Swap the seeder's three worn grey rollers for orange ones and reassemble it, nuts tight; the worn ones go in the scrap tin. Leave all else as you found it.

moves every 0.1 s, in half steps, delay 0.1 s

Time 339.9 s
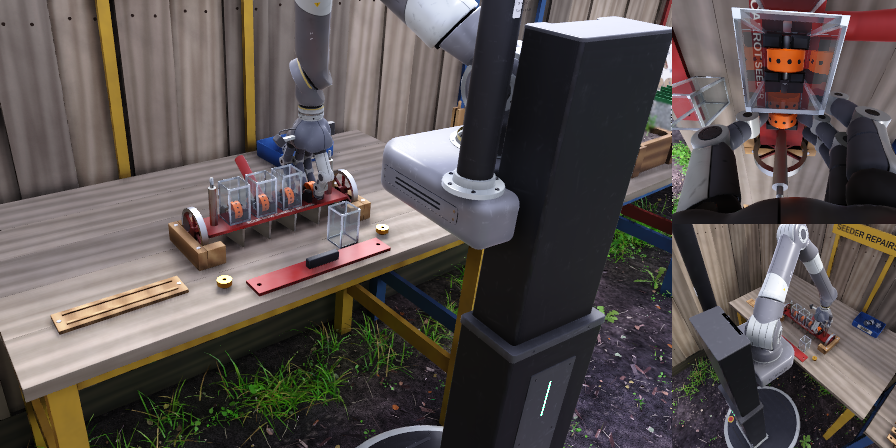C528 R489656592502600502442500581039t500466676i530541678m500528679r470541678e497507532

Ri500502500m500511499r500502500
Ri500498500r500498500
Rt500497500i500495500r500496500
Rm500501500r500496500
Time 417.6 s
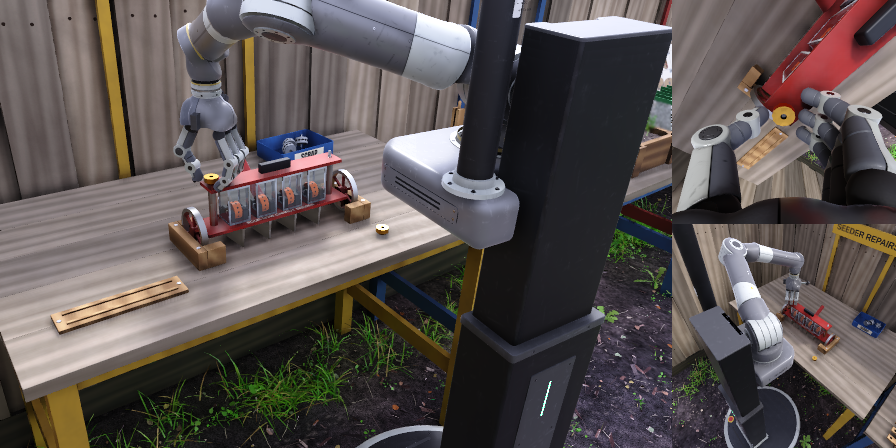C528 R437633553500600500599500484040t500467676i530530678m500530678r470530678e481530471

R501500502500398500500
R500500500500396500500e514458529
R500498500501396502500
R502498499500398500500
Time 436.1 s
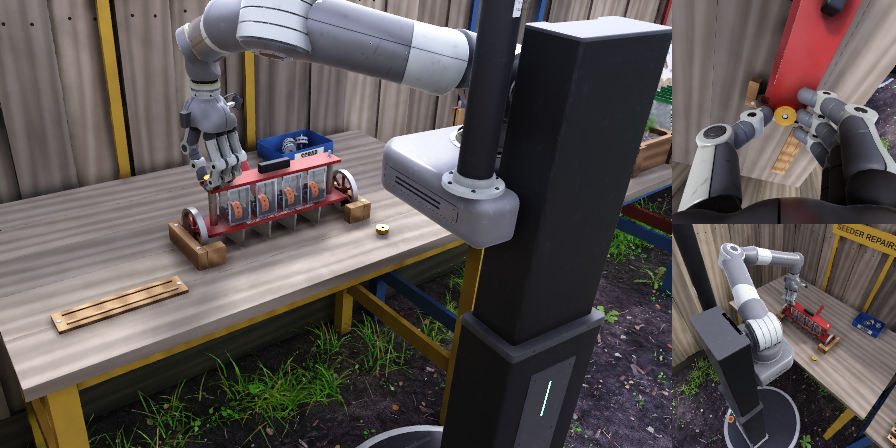C528 R436634553500600500580500440030t500474676i530525678m500526678r470525678e479537468

Ri500496500m500501500
Rt500507498i500497499m500495499r500497499
Rt500517493i500493497m500489497r500493497
Rt500523489i500490496m500485496r500490496
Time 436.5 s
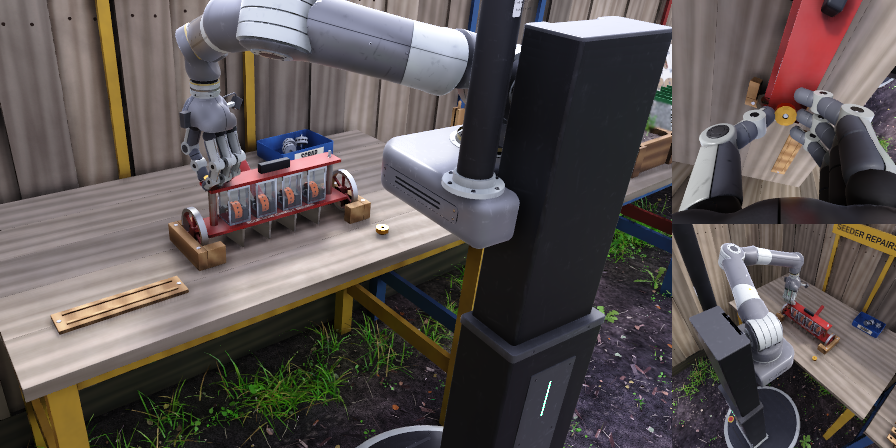C528 R436634553500600500580500440026t500477676i530521677m500526678r470520677e479537468

R502500499500506500500t500519491i500493497m500488496r500493497
R503498498500522500500t500518493i500496499m500486496r500496499
R503498498500540500500t500515495i500500501r500499501
R505498497500556500500m500486497r500500501
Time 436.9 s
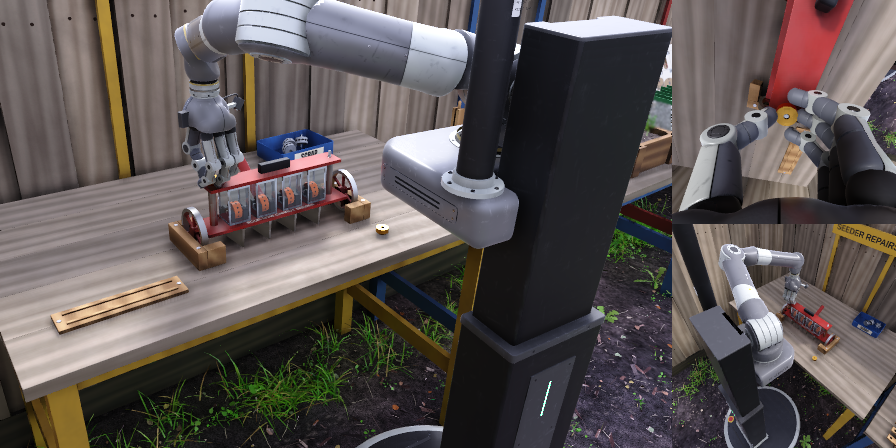C528 R436634553500600500573500431024t500479674i530513674m500526678r470512674e479538468

R505498497501564502500t500514495i500501501m500487497r500501501
R505498497501562502500t500512496i500502501m500489498r500502501
R503500498498554501500t500509497i500503501m500491498r500503501e497532490
R503500498498546501500t500508497i500504501m500492498r500504501
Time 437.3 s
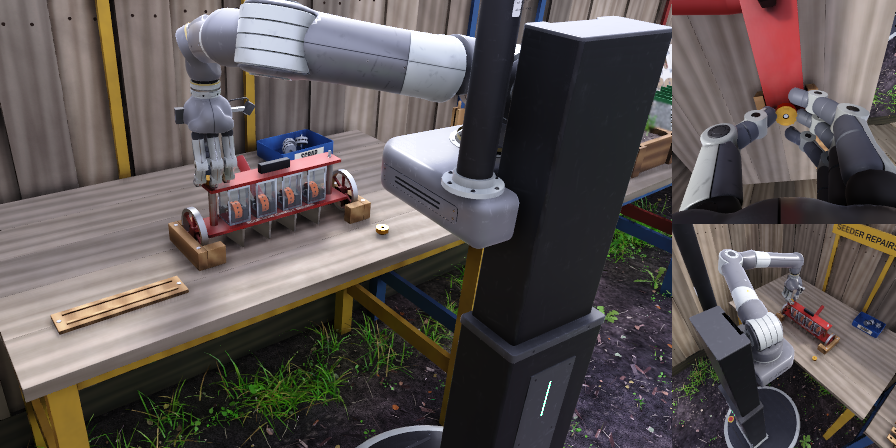C528 R436633553500600501537501407025t500478675i530515675m500526678r470513676e478543466

R503500498500542500500t500506498i500504501m500493498r500504501
R502500496500536500500t500505498
R502500496500532500500t500506498
R503500498500530500500t500508497
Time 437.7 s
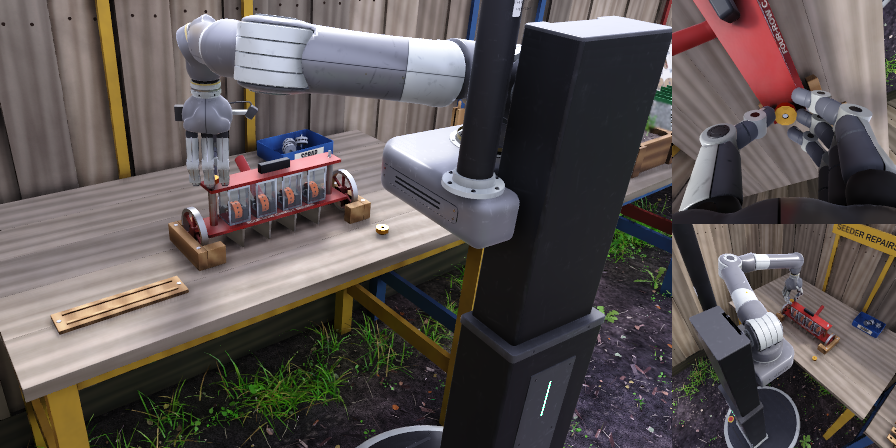C528 R436634553500600500509500400026t500476676i530518676m500526678r470517677e478548465

R503500498500524500500t500511496i500499500m500492498r500499500e499528494
R503500498500514500500t500512496i500498500
Rm500491498
Rt500511496m500491497
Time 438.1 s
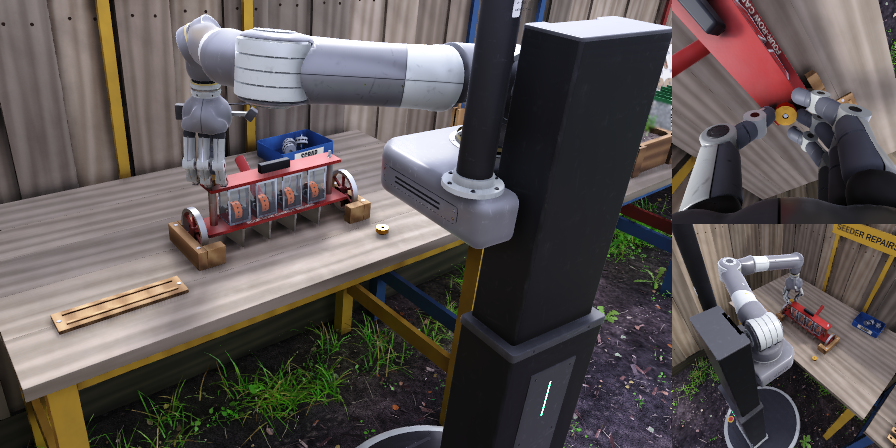C528 R436634553500600501495501400026t500477676i530517676m500526679r470517677e478553464

Rt500510497
R502498499500500500500i500501500
hold
R502500499
hold
R502498499500500500500
hold
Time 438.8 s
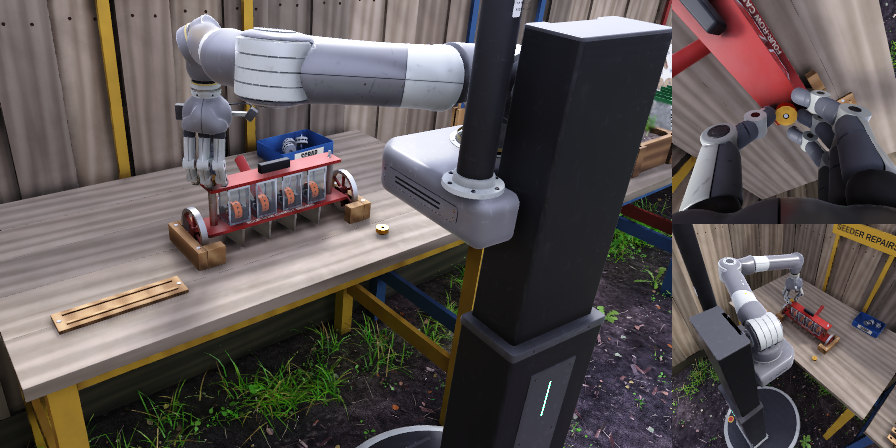C528 R436634553500600501496501400026t500477676i530518677m500527678r470516677e477553464

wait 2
Rt500507497m500492498
Rt500503499m500496499
R502498496500504500500t500499500m500501500
Rt500498500i500502500m500502500r500502500
Rt500498500i500504500m500503500r500504500
